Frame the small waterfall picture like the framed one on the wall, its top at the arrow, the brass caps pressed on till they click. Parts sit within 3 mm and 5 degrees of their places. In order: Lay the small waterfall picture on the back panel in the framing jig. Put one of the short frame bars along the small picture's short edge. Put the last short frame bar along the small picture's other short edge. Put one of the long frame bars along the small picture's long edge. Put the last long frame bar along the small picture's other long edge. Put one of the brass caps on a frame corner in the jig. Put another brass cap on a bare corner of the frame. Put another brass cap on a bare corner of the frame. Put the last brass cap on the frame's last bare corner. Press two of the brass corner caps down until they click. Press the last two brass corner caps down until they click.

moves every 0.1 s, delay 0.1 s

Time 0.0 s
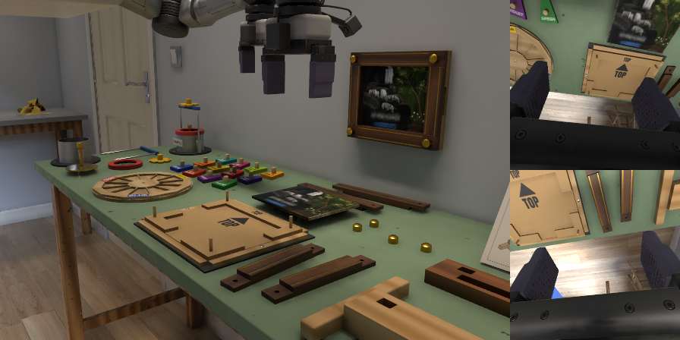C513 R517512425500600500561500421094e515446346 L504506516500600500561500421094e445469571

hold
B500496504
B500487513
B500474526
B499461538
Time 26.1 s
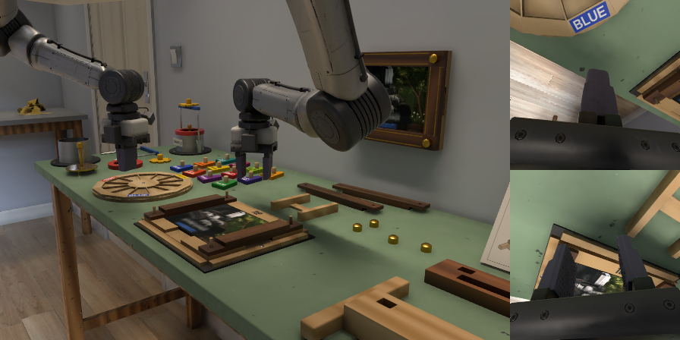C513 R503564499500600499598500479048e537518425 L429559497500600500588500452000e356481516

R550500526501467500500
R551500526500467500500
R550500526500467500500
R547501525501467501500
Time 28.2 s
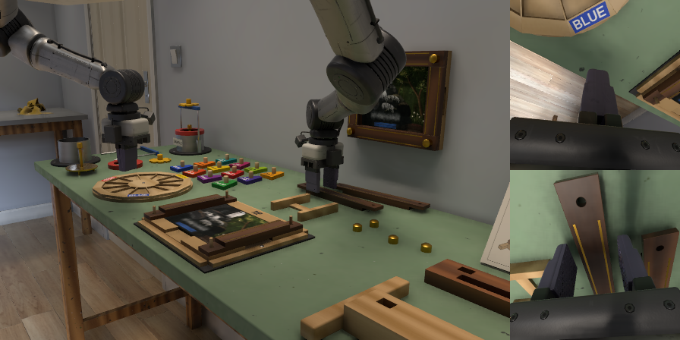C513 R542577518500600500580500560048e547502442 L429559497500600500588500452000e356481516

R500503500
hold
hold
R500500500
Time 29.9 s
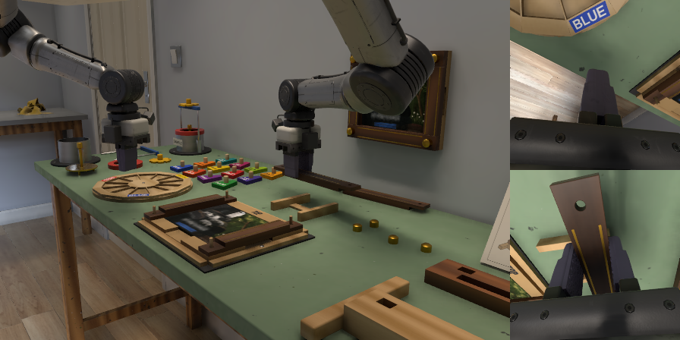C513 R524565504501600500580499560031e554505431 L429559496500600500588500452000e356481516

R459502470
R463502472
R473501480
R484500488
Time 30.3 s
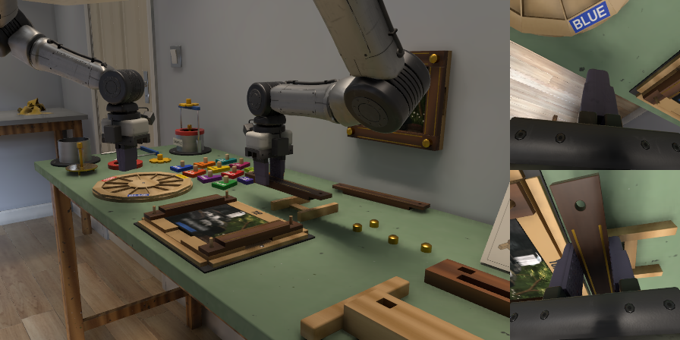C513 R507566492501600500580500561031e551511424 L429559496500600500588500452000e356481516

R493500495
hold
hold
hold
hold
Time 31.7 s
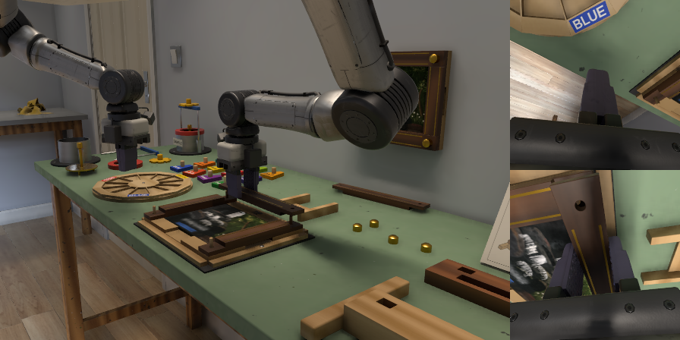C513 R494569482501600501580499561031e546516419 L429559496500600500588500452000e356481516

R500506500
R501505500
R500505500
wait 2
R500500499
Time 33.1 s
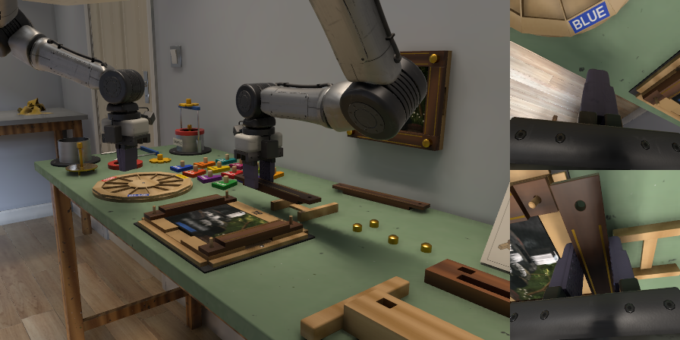C513 R503566489500600500580499561031e549513422 L429559497500600500588500452000e356481516

hold
R500499500
hold
R500500500
R496502497
R491503493
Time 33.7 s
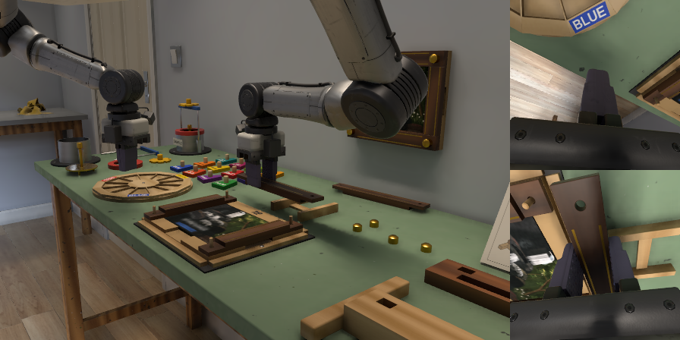C513 R504565490501600501580499561031e550513422 L429559497500600500588500452000e356481516

R484505487
R479507483
R479507483
R483506487500499499500e495504497
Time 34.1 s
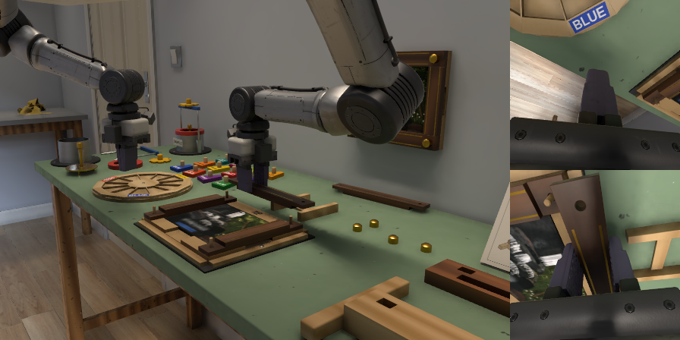C513 R498568485501600501580499561031e547515420 L429559497500600500588500452000e356481516

R491506493
R497505498500500500500
R500506499
R500506500
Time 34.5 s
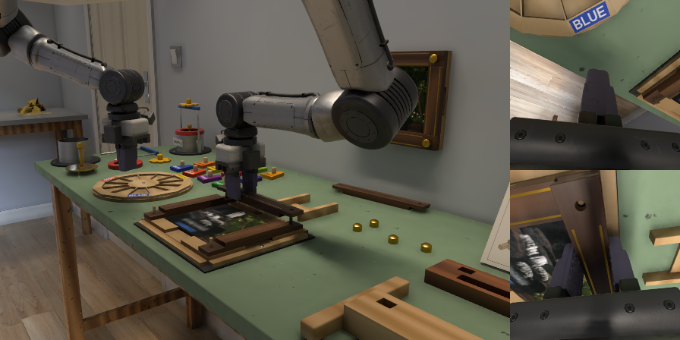C513 R494570481501600501579499561031e546516419 L429559497500600500588500452000e356481516

hold
hold
R501500500
hold
hold
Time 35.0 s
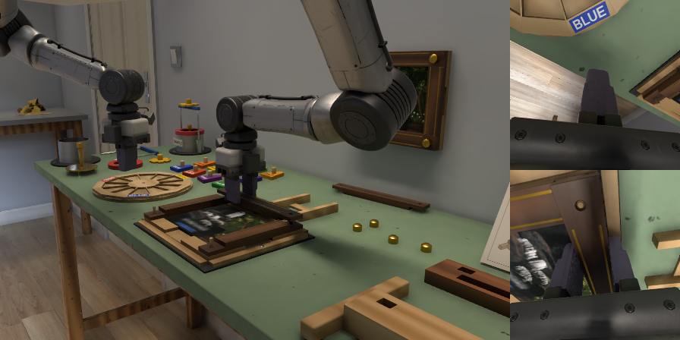C513 R494572481501600501579499561031e545517419 L429559496500600500588500452000e356481516

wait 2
R501501501
R501503501
R501504501
R501505500
R501505500500500500517
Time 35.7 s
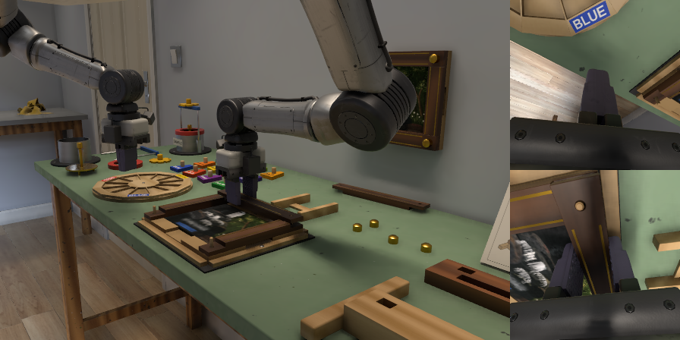C513 R494573481501600500579499561031e545517419 L429559496500600500588500452000e356481516

R501504500
hold
hold
hold
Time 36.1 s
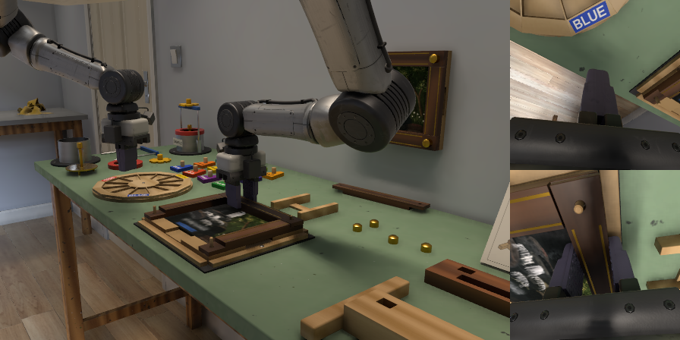C513 R494575481501600500580499561031e545517419 L429559496500600500588500452000e356481516

hold
R499500500
hold
hold
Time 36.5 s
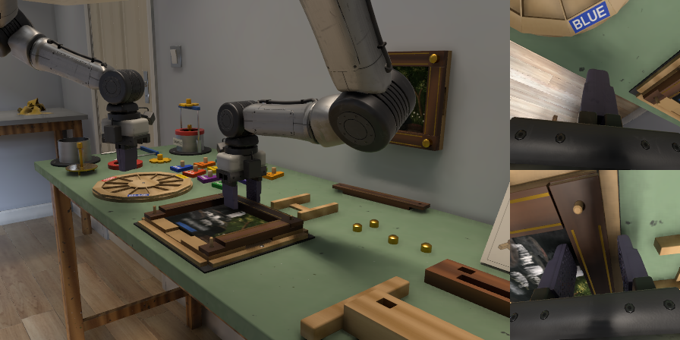C513 R494575481501600500579499561048e545517419 L429559496500600500588500452000e356481516

hold
R500493500
R501485500500500500496
R507476503500499499500
R516473508501499499500
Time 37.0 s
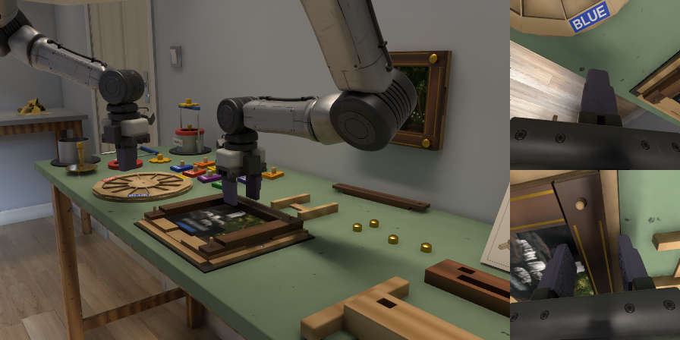C513 R494571481501600500579499561048e545517419 L429559496500600500588500452000e356481516

R531481515502499498500
R543492521502498497500
R549499523503497497500
R549500524503498497500
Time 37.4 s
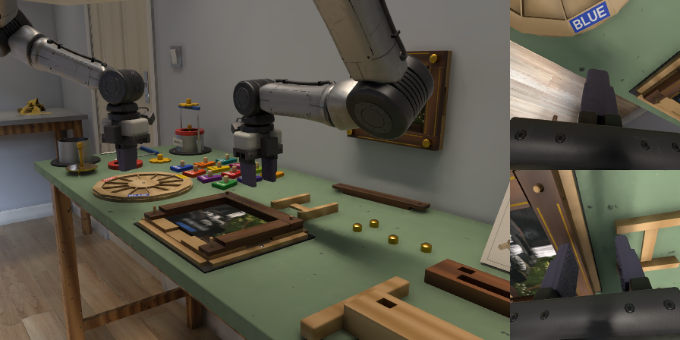C513 R506564487504600503578495562044e552512421 L429559496500600500588500452000e356481516

R549500523503498496500
R548499524503498496500
R549500524503498497500
R549500524503498497500
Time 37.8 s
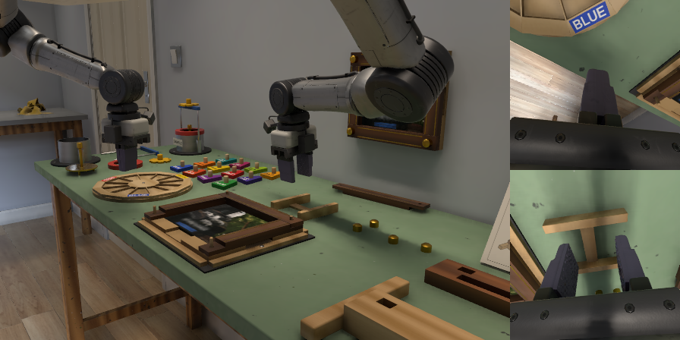C513 R527564497509599507575489565044e559506422 L429559497500600500588500452000e356481516

R549499523503498497500
R547500523503498497500
R544502522503498496500
R539505521503498497500
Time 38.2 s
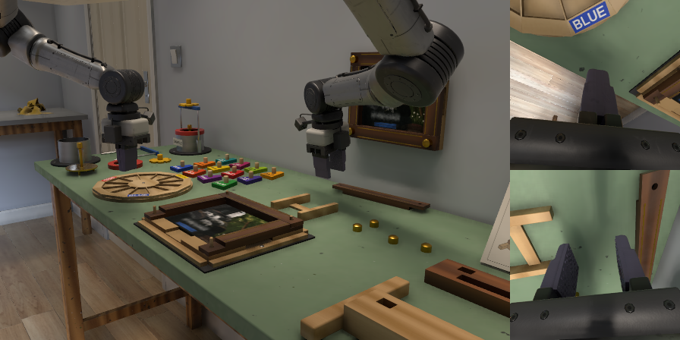C513 R548564507512599511573483566044e563500426 L429559496500600500588500452000e356481516

R529512517502498498500
R519518513
R510519509
R506515506
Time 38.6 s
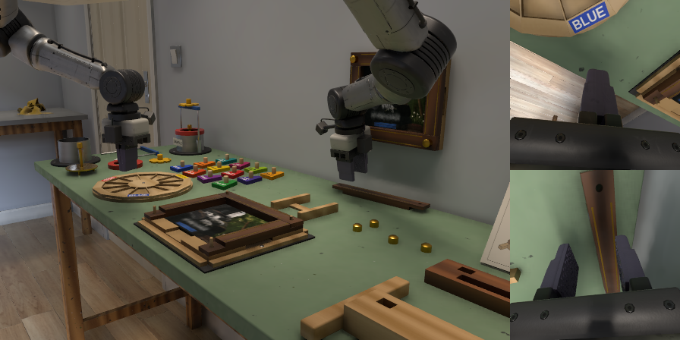C513 R561568515515598514571479568044e561499431 L429559497500600500588500452000e356481516

R503508503
hold
hold
hold
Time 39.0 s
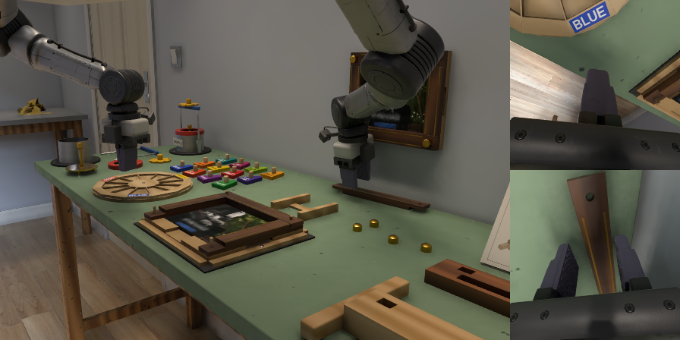C513 R563572517515598515571479568044e559499433 L429559496500600500588500452000e356481516

hold
hold
R503506500499502500500
R506512500
R505514502500502500500
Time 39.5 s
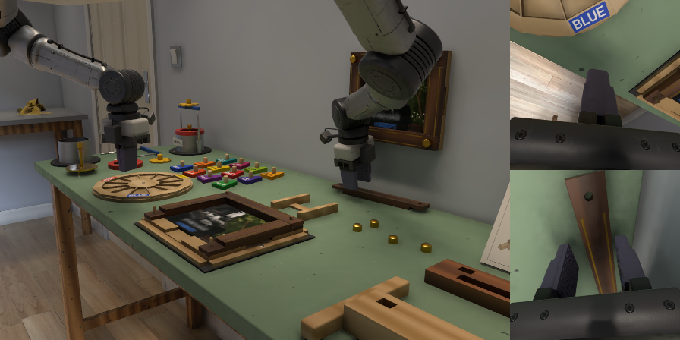C513 R564574517515598513572480567044e558499434 L429559496500600500588500452000e356481516

R504513502500501500476
R502509501
hold
R501501500
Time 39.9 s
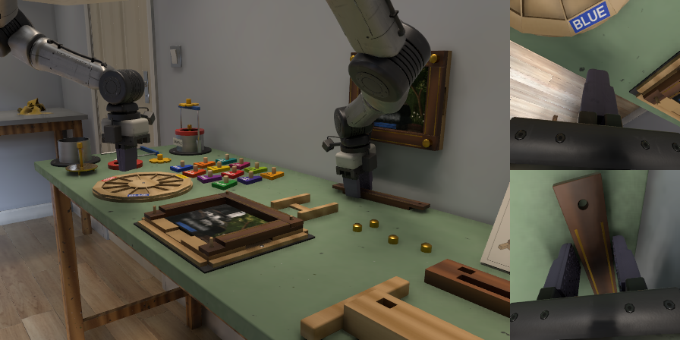C513 R565579517515598513572480566034e555500437 L429559497500600500588500452000e356481516

hold
hold
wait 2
R497495497
R494487494e512496490
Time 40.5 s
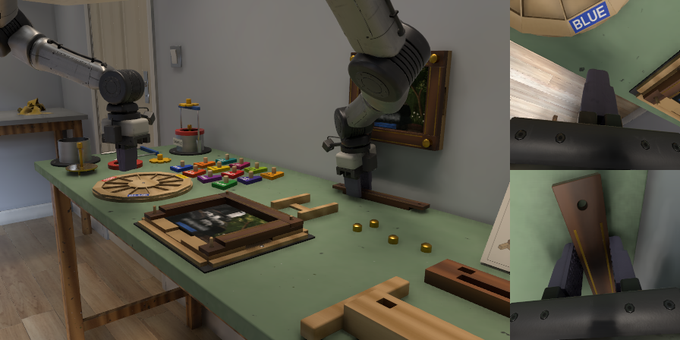C513 R565579517515598513572480566032e555500437 L429559497500600500588500452000e356481516

R490476491
R485469488
R475472483
R466480479
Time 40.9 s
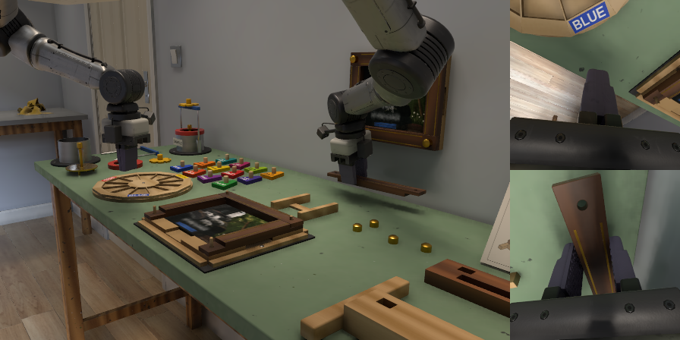C513 R560568513516598514572479566032e562499430 L429559497500600500588500452000e356481516

R458490476500501500500
R454497475
R452500474500501500500
R452501474499501501500
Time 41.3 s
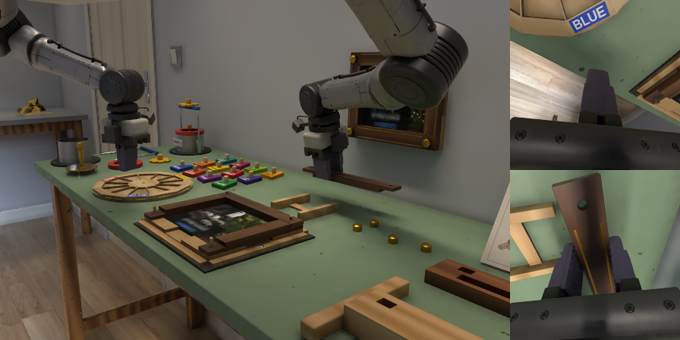C513 R542564502516598514573479565032e564502422 L429559497500600500588500452000e356481516

R453501475499502501500
R453501475
R452501475500501500500e487513495
R452501475500501500500e485513497
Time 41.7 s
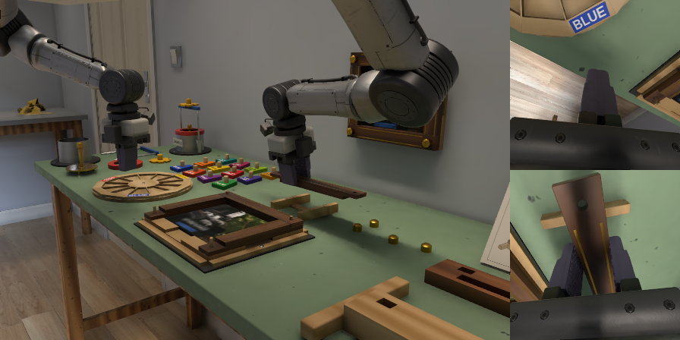C513 R521564491516598513575480564032e559508418 L429559497500600500588500452000e356481516

R453501475500501500500
R453501475500501500500
R453501474500501500500
R453500474500501500500
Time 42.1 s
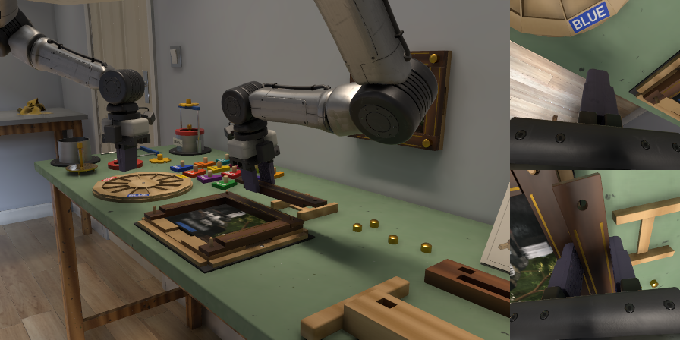C513 R501565480516598513576479562032e552514416 L429559496500600500588500452000e356481516

R453500475499502500500
R453501475
R455501476500501500500
R460500478
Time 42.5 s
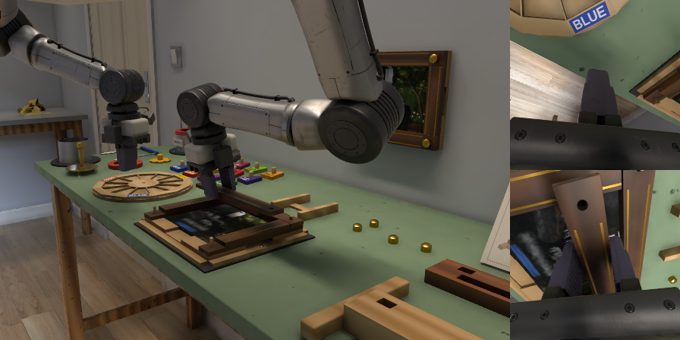C513 R481565469516598512577480561032e540521415 L429559497500600500588500452000e356481516

R470500484500501500500
R481500490
R492501495
hold
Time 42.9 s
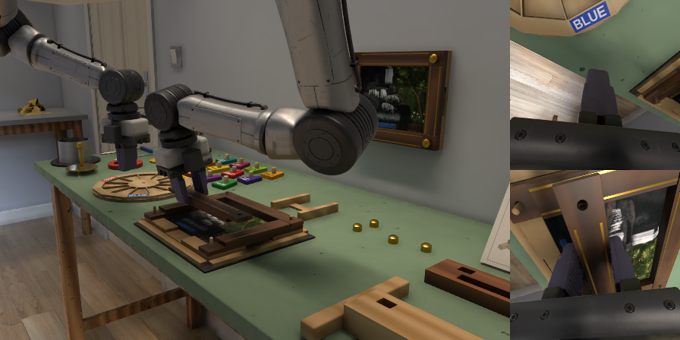C513 R470565463516598512578480560032e530525413 L429559497500600500588500452000e356481516

hold
R500499501
R499500500
R496501497e499500502
R491502493
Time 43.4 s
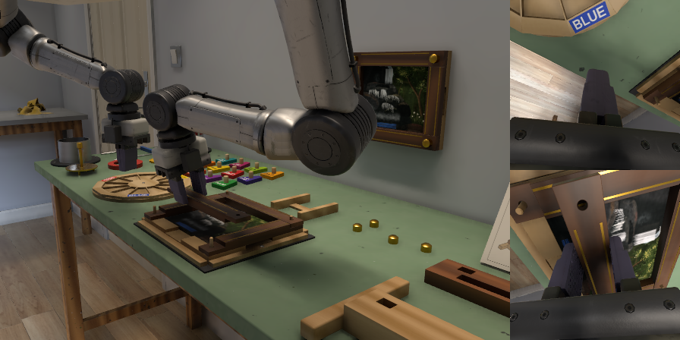C513 R469565463516598512578480560032e530525413 L429559497500600500588500452000e356481516

R484504488
R479506484500500499500
R480506484
R484505487
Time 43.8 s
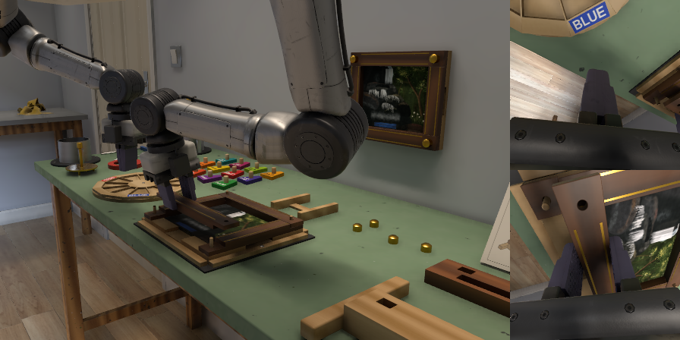C513 R463567459517598512578479560032e526526412 L429559497500600500588500452000e356481516

R491506493
R496507497
R499506499
R500505500
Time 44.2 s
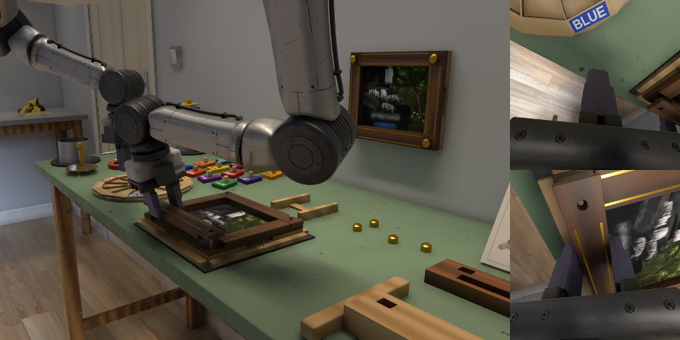C513 R459570455517598512577479560032e522528410 L429559496500600500588500452000e356481516

hold
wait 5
R500499501
hold
hold
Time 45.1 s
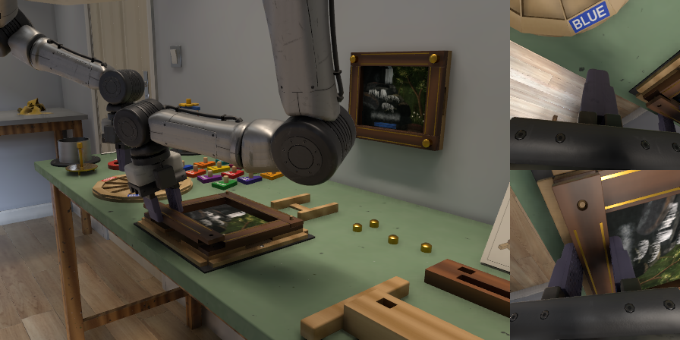C513 R459571455517598512578479559032e522528410 L429559496500600500588500452000e356481516

R500501501
hold
R499503500
R499505500500500500500
R499505500
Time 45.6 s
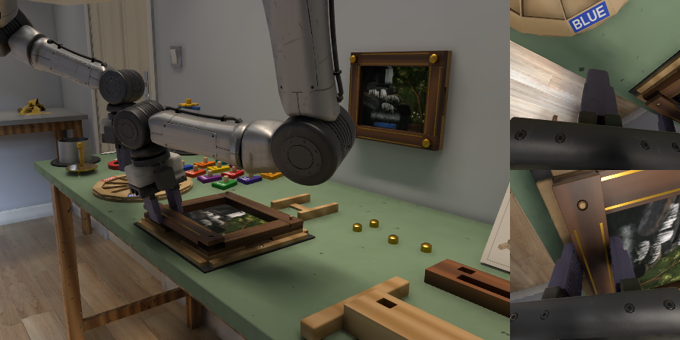C513 R459572455517598512578479559032e522528410 L429559496500600500588500452000e356481516

R500505500500500500512
hold
hold
hold
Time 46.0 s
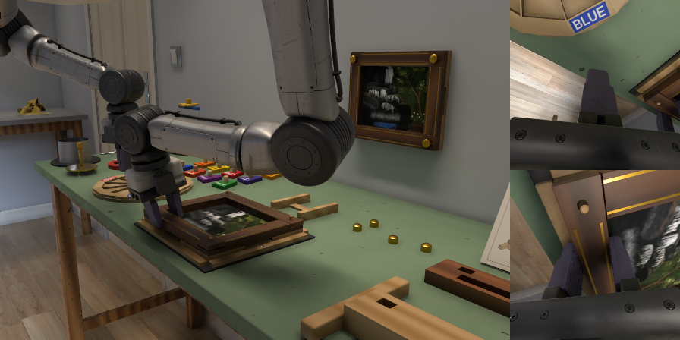C513 R459574455517598512578479559032e522528410 L429559497500600500588500452000e356481516

R500500500
hold
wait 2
R497494498
R495486496500501500492
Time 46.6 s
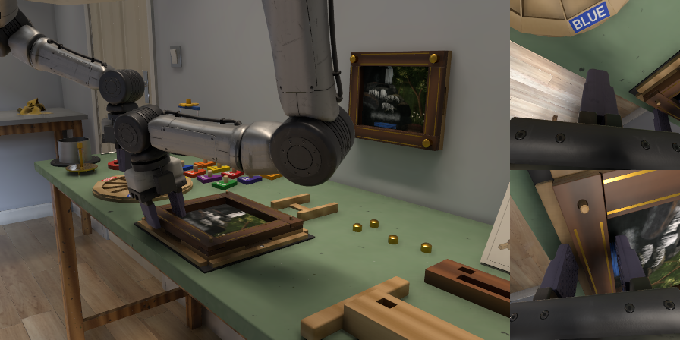C513 R459574455517598512578479559044e522528410 L429559497500600500588500452000e356481516

R498478491500503501500
R508474488500505501500
R528482488499509502500e524497486
R546493490499513502500
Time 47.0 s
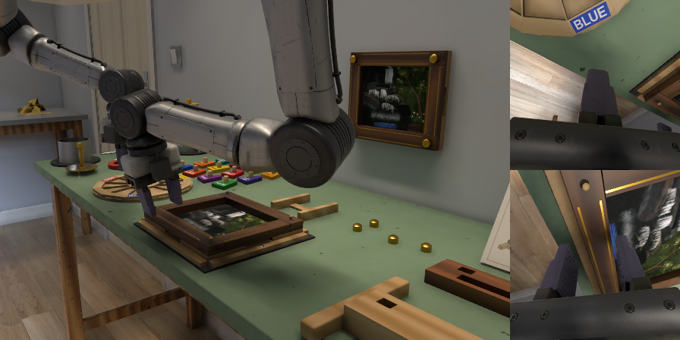C513 R459565452517598512580480556042e522528408 L429559497500600500588500452000e356481516

R556500492500515502500
R555501491500515503500
R554501491500515503500
R554500492500514503500
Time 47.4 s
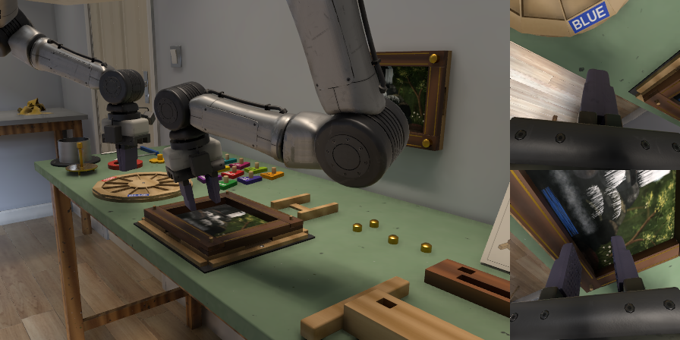C513 R480564448515599508591483539036e539525396 L429559496500600500588499452000e356481516

R554500492500514502500e538480473
R554500492500515502500
R554500492499515503500
R554500492499514503500
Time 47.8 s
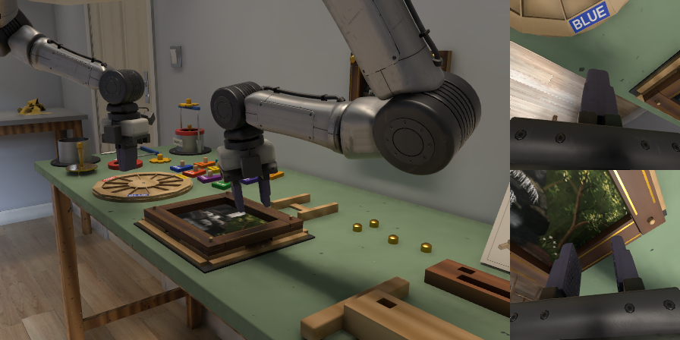C513 R503563444512599505597487518036e555517384 L429559497500600500588500452000e356481516

R555501492500514502500
R555501492500514502500
R554500492500515503500
R553500492500515503500
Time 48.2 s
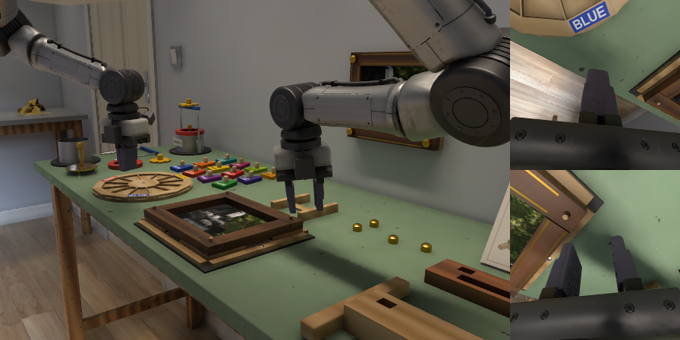C513 R526564441509600502600491498036e567505373 L429559496500600500588500452000e356481516

R554500492500514503500
R554500492500514503500
R554500492500514502500
R553500492500515502500e515474490
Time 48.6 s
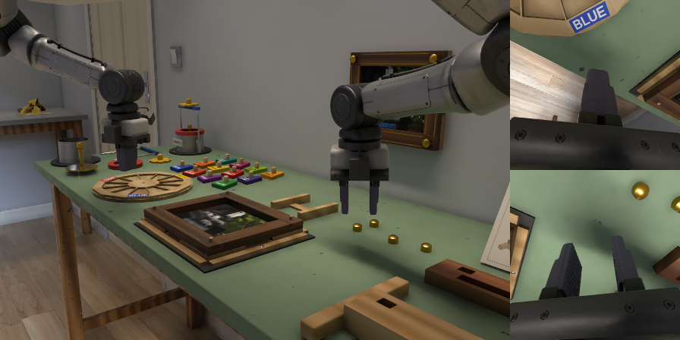C513 R549564437504600500597496476036e575493365 L429559497500600500588500452000e356481516

R551502493500515503500
R546505494500513503500
R531514495500508501500
R516523497500504500500
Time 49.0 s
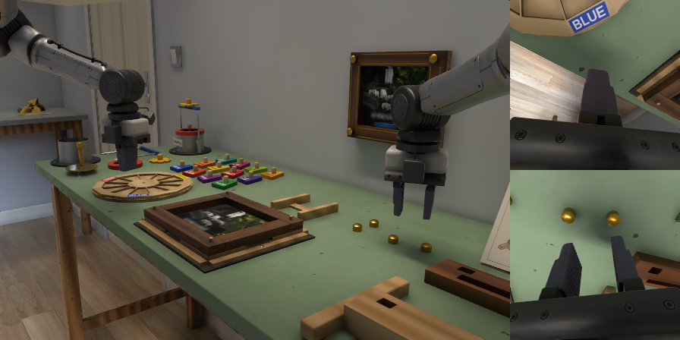C513 R571565434500600500590500456036e580484361 L429559496500600500588499452000e356481516

R505524499
R501519500
R500510500
hold
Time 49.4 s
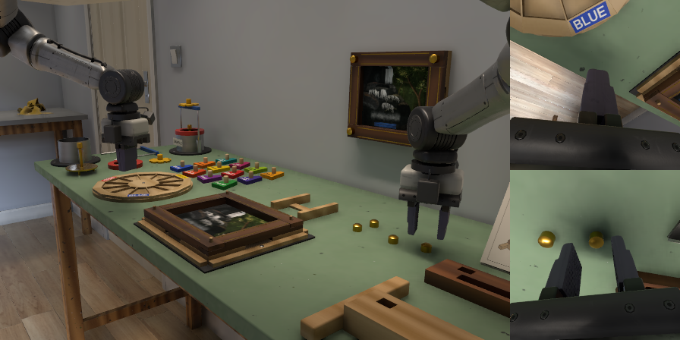C513 R576573434500600500588500453036e578488362 L429559497500600500588500452000e356481516

hold
R500505499
R500510499500499500500
R500512498
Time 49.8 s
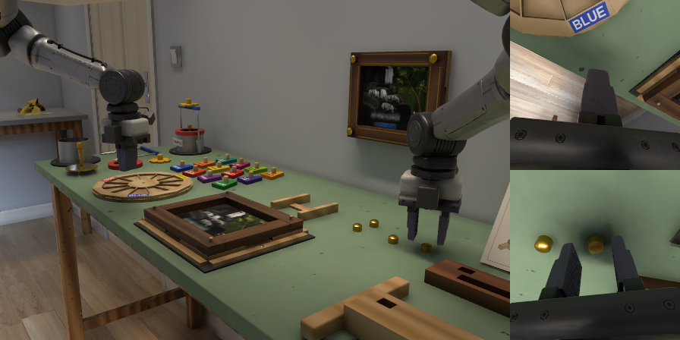C513 R576576433500600500588500453036e578489363 L429559497500600500588500452000e356481516

R500511499500500500472
R500507500
R500503500
hold
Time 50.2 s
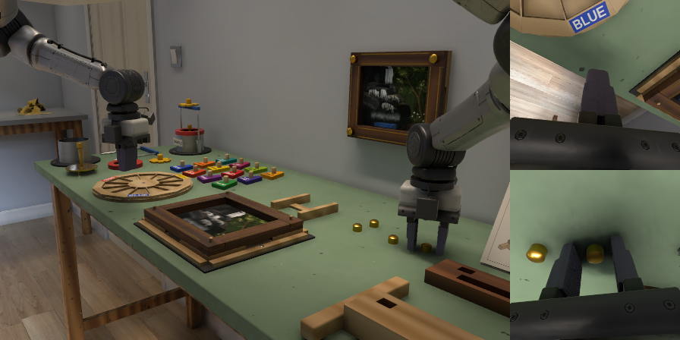C513 R575580433500600500589500454031e576491363 L429559497500600500588500452000e356481516

hold
R500500500
hold
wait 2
R500493500
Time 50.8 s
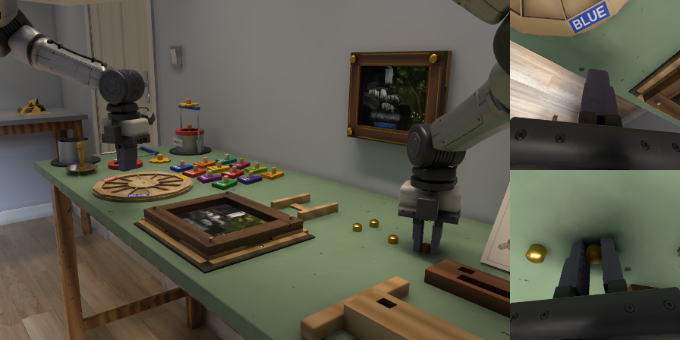C513 R576580433500600500589500454017e576491363 L429559497500600500588500452000e356481516

R500484500
R500472500
R496464500
R482467498
